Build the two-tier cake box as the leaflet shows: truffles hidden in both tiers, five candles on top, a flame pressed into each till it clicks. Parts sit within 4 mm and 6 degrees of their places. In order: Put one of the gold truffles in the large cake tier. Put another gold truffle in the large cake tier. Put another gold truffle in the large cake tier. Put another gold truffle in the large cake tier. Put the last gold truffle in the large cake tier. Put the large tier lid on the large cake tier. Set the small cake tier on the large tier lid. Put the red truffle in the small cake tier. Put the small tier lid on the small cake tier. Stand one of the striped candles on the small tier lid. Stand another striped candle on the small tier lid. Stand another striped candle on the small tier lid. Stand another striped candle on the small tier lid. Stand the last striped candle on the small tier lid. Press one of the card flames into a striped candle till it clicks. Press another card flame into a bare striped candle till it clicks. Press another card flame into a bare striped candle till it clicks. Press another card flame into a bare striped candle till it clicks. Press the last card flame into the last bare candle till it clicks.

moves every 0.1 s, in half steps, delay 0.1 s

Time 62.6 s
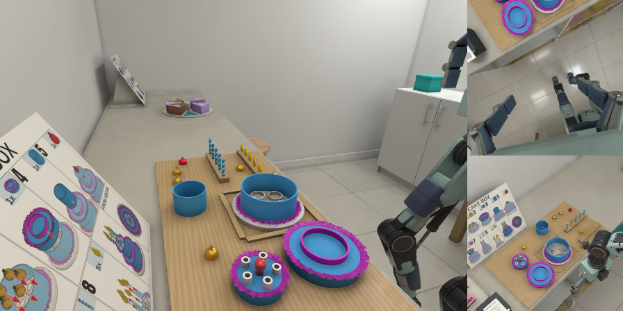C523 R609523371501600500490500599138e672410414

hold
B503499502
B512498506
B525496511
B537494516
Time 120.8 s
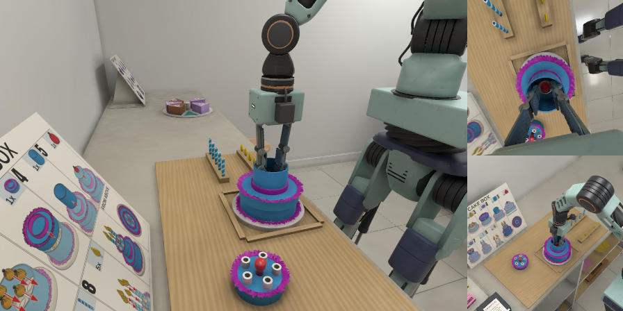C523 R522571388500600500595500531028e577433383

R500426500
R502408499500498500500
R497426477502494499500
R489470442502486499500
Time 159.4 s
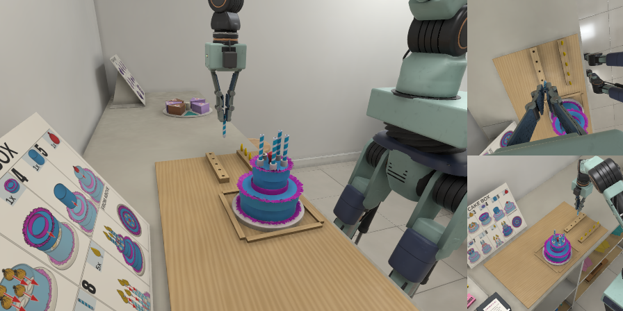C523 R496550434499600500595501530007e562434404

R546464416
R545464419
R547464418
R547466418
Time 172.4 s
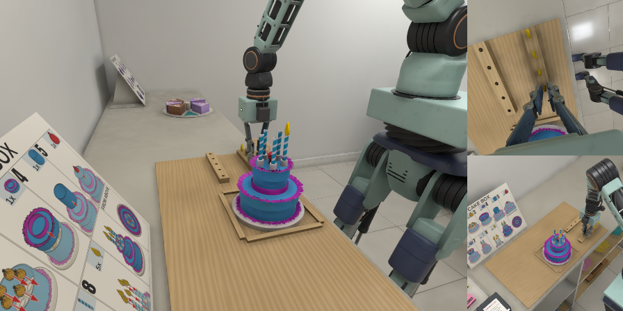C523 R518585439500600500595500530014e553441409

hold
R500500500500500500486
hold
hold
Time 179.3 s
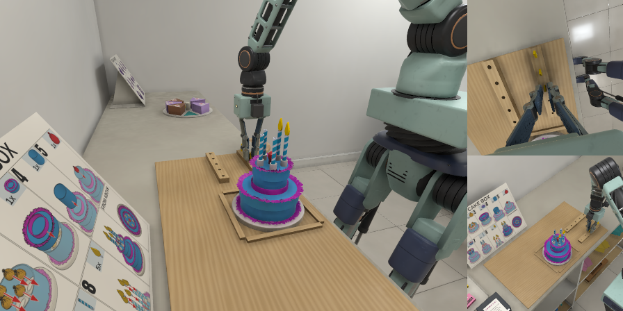C523 R515585448501600499595500531014e551443414

hold
R499500498501500502486
hold
hold
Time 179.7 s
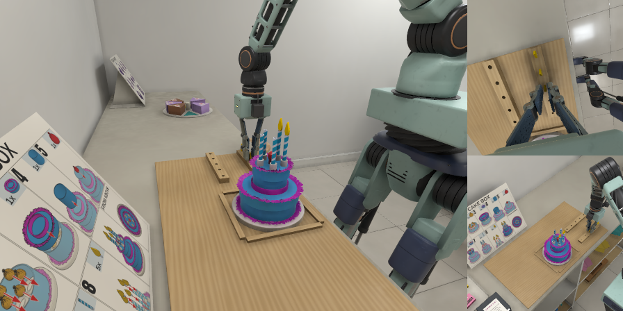C523 R515585448500600500595500531005e551443414

hold
hold
hold
R500490500
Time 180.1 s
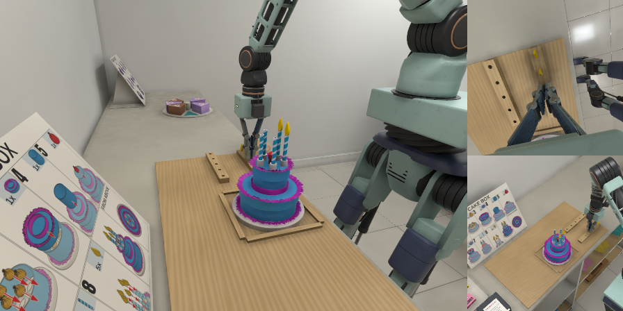C523 R515585448500600500595500531003e551443414

R500460500
R501428502e537462476
R501406502e548454474
R502396492e558448478
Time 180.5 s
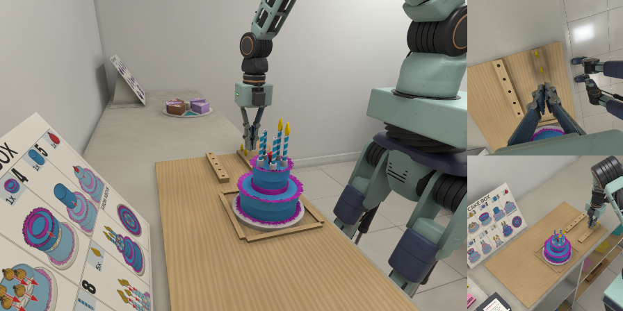C523 R515575448499600499595501531003e555438412

R504402470
R508416443
R509434420
R511446406
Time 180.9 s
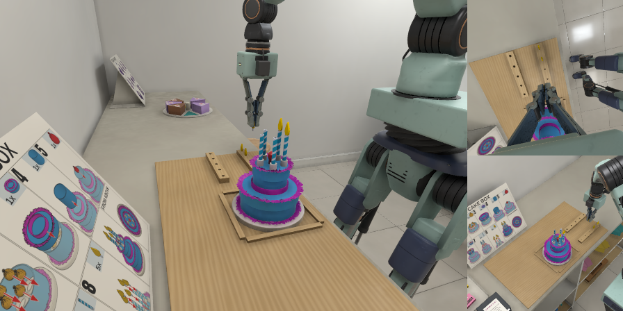C523 R516553437499600499595501531003e573425404

R512454400
R512454400
R512454400
R512452400
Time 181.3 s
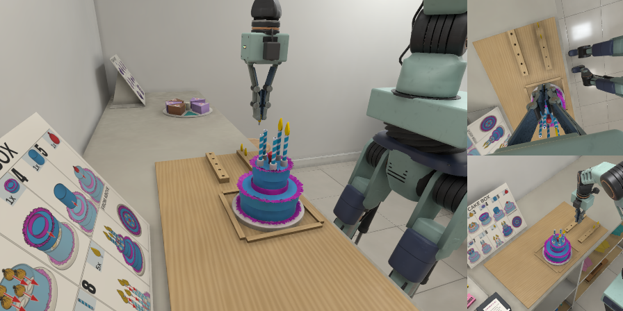C523 R518544418499600500595501531003e583420398

R513452398
R512452400
R512452400
R511464406e531502477
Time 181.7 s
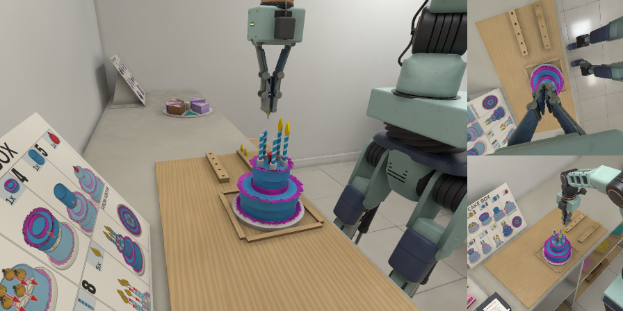C523 R521533396500600500595500531003e595417395

R510498422
R507528442
R503542471
R501540493
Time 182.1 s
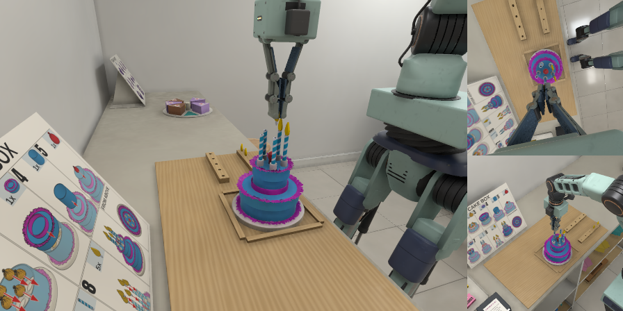C523 R522535381500600500595500531003e597420388

R500524500
hold
R501500502
hold
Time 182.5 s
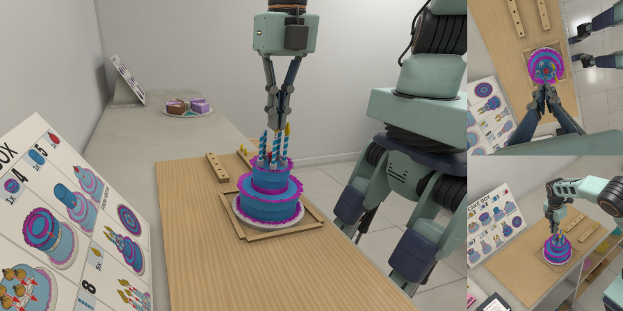C523 R522538381500600500595500531003e596421387

hold
R500502500
R500504500
R500508500
R500510500
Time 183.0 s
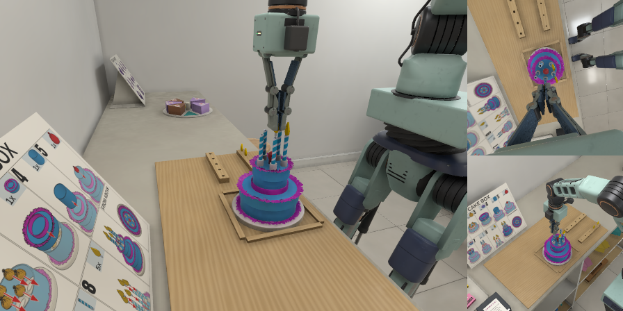C523 R522539381500600500595500531003e596421387

R500512500
R500512500
R499510503
R499508503
